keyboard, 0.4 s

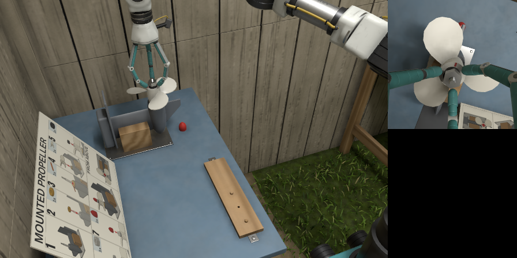R -161 586 903, 0 100 0, 9 0 -100, 35, tips 0 -24 199, 21 10 199, -20 12 199. Base. Camera 1583, -3 66 75, 100 5 0

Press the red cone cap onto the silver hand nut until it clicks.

> d2 r20 s1 z2 index 0 1 0
